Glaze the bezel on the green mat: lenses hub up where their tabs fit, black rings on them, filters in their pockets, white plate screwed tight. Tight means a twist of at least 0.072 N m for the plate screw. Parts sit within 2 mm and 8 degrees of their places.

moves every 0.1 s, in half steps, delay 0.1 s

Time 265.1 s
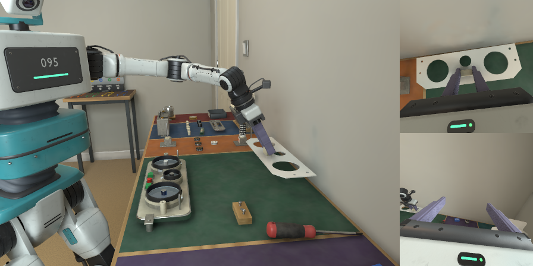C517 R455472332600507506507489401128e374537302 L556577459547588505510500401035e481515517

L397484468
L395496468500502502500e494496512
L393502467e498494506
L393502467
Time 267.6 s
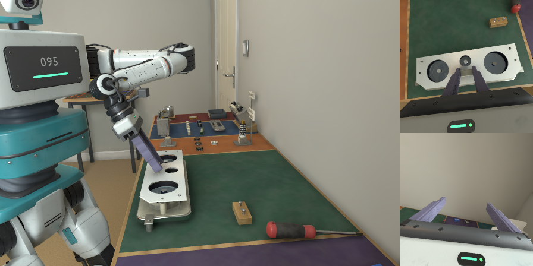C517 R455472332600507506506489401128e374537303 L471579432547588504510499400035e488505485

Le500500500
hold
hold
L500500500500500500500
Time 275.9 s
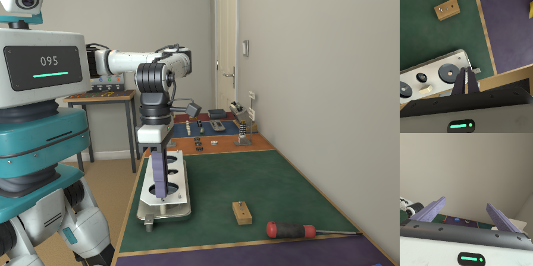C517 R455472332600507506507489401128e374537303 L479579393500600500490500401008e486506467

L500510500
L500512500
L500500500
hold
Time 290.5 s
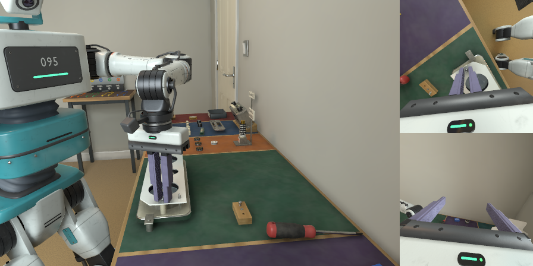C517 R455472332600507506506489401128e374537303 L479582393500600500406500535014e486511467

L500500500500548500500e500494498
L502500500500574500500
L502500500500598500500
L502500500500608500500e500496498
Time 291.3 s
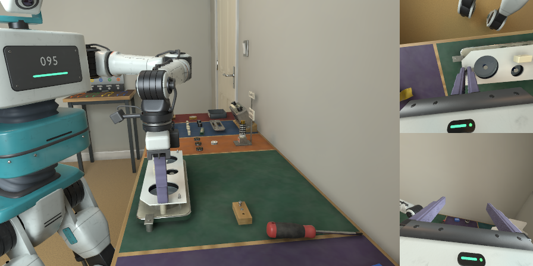C517 R455472332600507506506489401128e374537303 L479582393500600500507500600008e485510467

L502500502500608498500
L502500502500608498500
L502500502500610500500e500492502
L502500502502610500500
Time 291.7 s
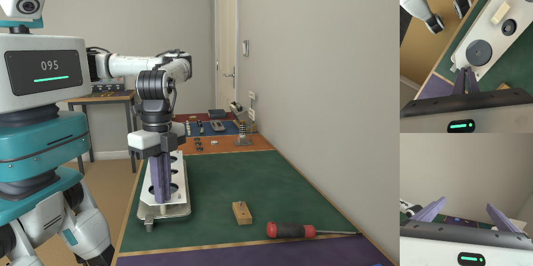C517 R455472332600507506507489401128e374536302 L479582392500600499579501562008e486509468

L502500502502610498500
L502500502500610498500
L502500504500608498500
L504498504500608498500e500496498
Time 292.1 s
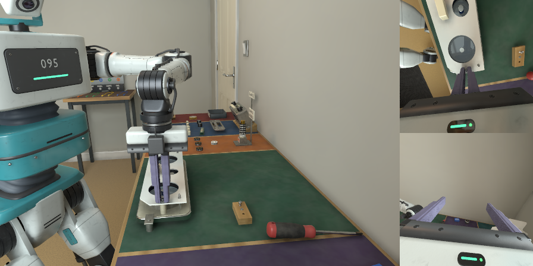C517 R455472332600507506506489401128e374537302 L479582392500600500598500483008e486510467

L504498504502610498500
L504498502502610498500
L504498502500608498500e500494498
L504498502500608498500
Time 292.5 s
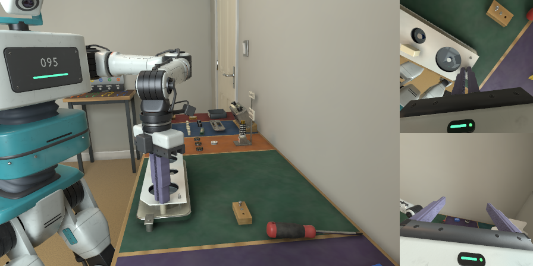C517 R455472332600507506507489401128e374537303 L478582392500600500553500415008e486509467

L504498502500610498500
L504498502500610498500e500496498
L504498502500608498500
L504498502500608498500
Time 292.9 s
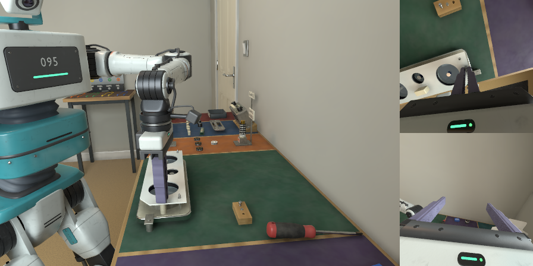C517 R455472332600507506507489401128e374537303 L478582393500600500473500404008e486509467

L504498500500610500500e500496498
L504498500500610500500
L504498500500606498500
L504498500500590498500
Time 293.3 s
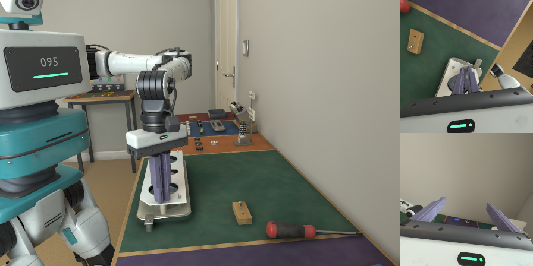C517 R455472332600507506506489401128e374537303 L478582393499600500411500455008e486509467

L504498500500568498500e500496500
L504498500500538500500
hold
hold
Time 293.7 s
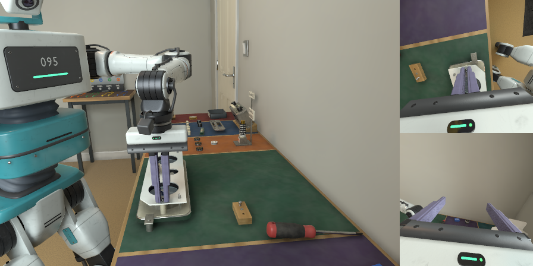C517 R455472332600507506506489401128e374537303 L479582393499600500400499496008e486509467

hold
L500500500500500500500
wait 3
L502500500500496500510
L502500500500492498506
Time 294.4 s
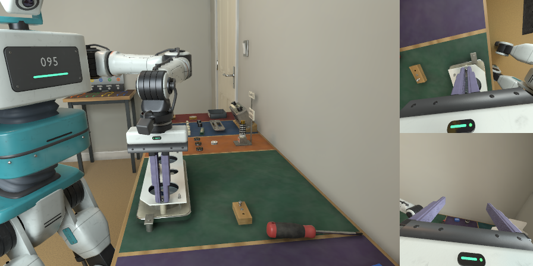C517 R455472332600507506506489401128e374537303 L479582393499600500400499496008e486509467

L504500500500474498500
L504500500500452498500
L500500500498426500500
L498500500498402500500e500500500
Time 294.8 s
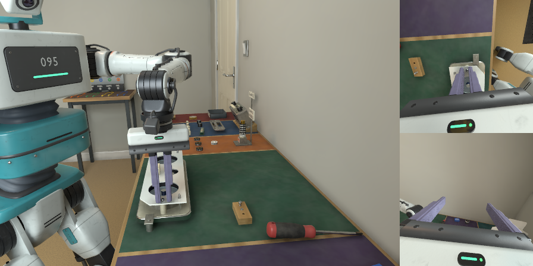C517 R455472332600507506507489401128e374537303 L479582393500600500405500469014e486509468

L500500500500392500500
L500500500500392500500
L498500500500392500500e500502496
L500500500500390500500
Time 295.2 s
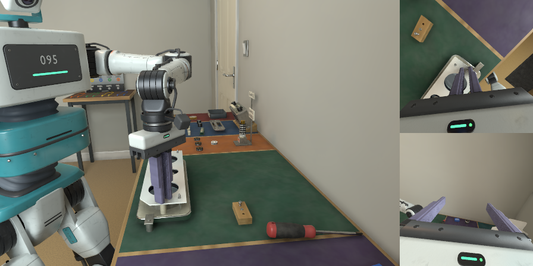C517 R455472332600507506506489401128e374537303 L479582393500600500457500410014e486509468

L500500498500390500500
L500498500500390500500e500498500
L498500500500390500500
L500500500500392500500
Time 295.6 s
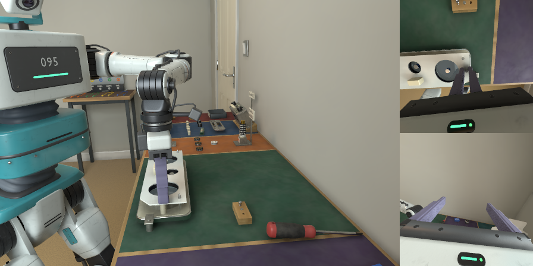C517 R455472332600507506506489401128e374537303 L479582393500600500538500408014e486510467

L500500500500392500500e500502502
L500500500500390500500
L500500500500390500500
L500502500500390500500e500502500
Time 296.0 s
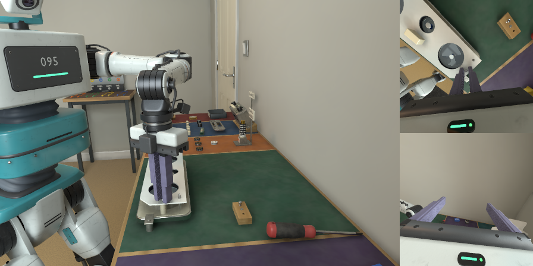C517 R455472332600507506507489401128e374537303 L479582393500600500590500457014e486510468

L500500500500390500500
L500498500500392500500
L500500500500392500500e500500502
L500500500500390500500
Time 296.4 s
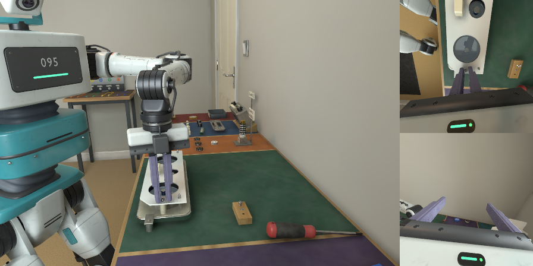C517 R455472332600507506506489401128e374537303 L479582393500600500588500547014e486511467

L500500500500390500500
L500500500500392500500
L500500500498392500500e500504500
L500500500498390500500
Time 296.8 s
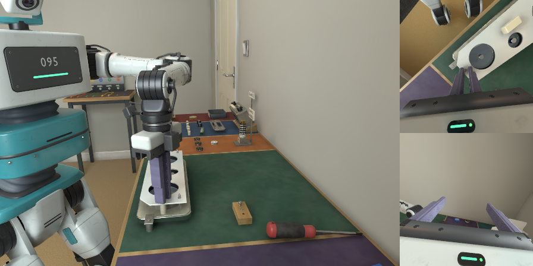C517 R455472332600507506506489401128e374537303 L479582393500600500524500597014e485512468

L500500500500390500500
L500502500500390500500e500502502
L500500500500390500500
L500498500500394500500
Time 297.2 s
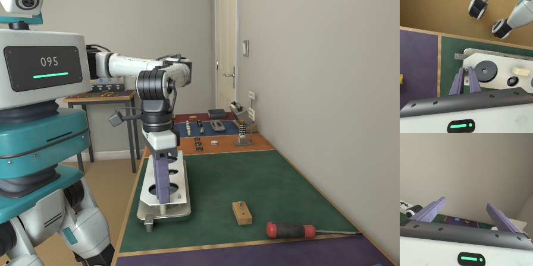C517 R455472332600507506506489401128e374537303 L479582393501600500444500583014e485513467

L500500500500412500500
L500500500498434500500
L500500500500462500500e500500500
hold
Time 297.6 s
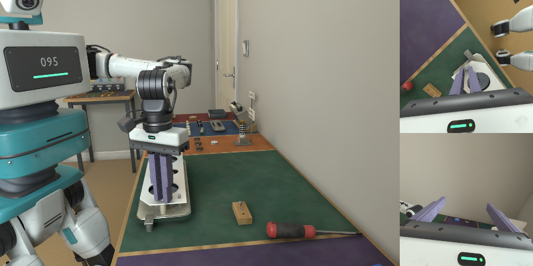C517 R455472332600507506507489401128e374537303 L479582393500600500407500537014e485515468

hold
hold
L500502500500502500486
L500500500500508500500
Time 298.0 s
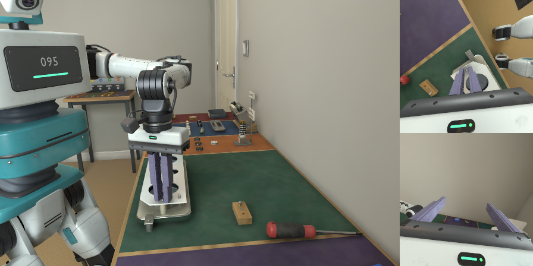C517 R455472332600507506506489401128e374537303 L479582393500600500406500535014e485514467

L500500500500526500500
L500500500500548500500
L502500500498574500500e502492504
L502500500498598500500
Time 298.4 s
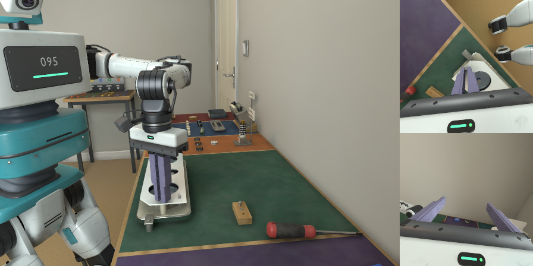C517 R455472332600507506506489401128e374537303 L479582393500600500425500566007e485514468

L502500500500608500500
L502500500500608498500
L502500500500608498500e500492496
L502500500500610500500
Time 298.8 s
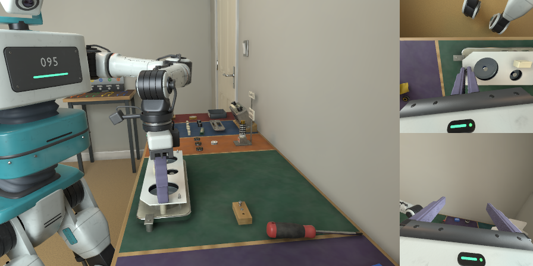C517 R455472332600507506507489401128e374537303 L479582393500600500487501599007e485513468

L500500502502610500500
L502500502502608498500e500492496
L502500502500610498500
L502500502500610500500
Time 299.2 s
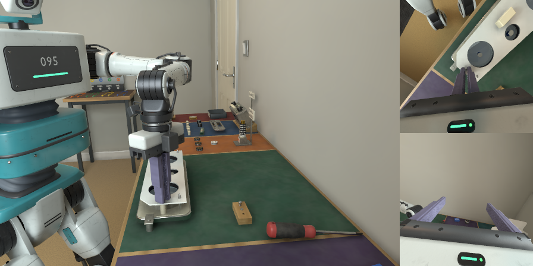C517 R455472332600507506506489401128e374537303 L479582392500600499573500569007e486512468

L502500502502608500500e500492498
L502500502502608498500
L502500504500610498500
L502500504500610498500
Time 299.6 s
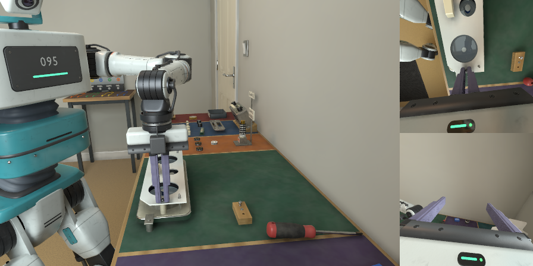C517 R455472332600507506506489401128e374537303 L479582392500600499600500492007e486511468

L504500504502608498500e500492496
L504500504502608498500
L504500504502610498500
L504500502502610498500e500492500
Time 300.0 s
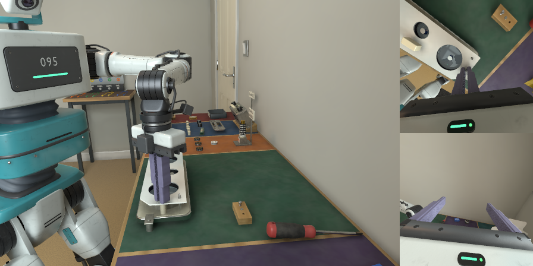C517 R455472332600507506506489401128e374537303 L478582392500600500561500421007e486510468

L504500502500608498500
L504500502500608498500
L506500502500610498500
L506500502500610498500e500496498
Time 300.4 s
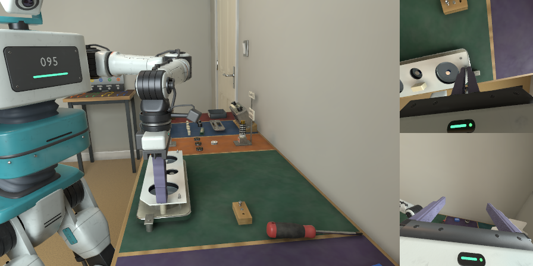C517 R455472332600507506506489401128e374537303 L478582393500600500482500402007e486510468

L506500502500608498500
L504500500500608498500
L504500500500610498500e500494496
L504500500500606498500
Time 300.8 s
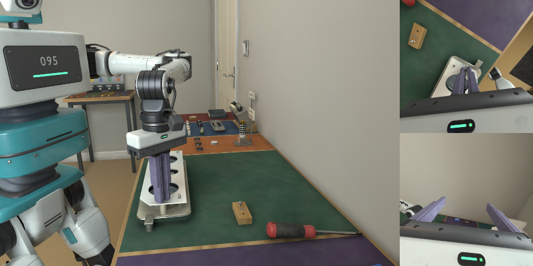C517 R455472332600507506507489401128e374537303 L478582393500600500415500447007e486509467

L504500500500588500500
L504500500500566500500
L504500500500536498500
hold
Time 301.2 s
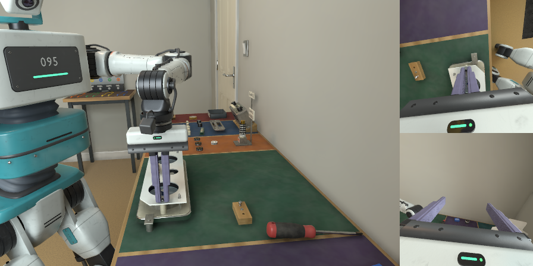C517 R455472332600507506506489401128e374537303 L479582393500600500400500495007e486509467

hold
L504500500500496500510
L504500500500492500507
L504500500500474498500
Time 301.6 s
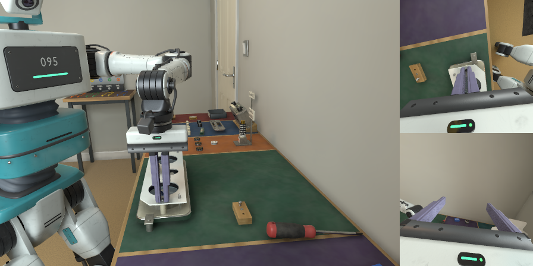C517 R455472332600507506506489401128e374537303 L479582393499600500400499493007e486509467

L504500500500450498500e500494498
L500500500500424500500
L498500498500402500500
L498500500500392500500
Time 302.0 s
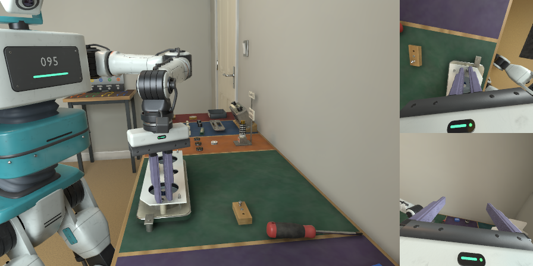C517 R455472332600507506507489401128e374537303 L479582393500600500413500451014e486509467

L500500500500390500500e500498498
L500500500500390500500
L500500498500392500500
L500500500500392500500
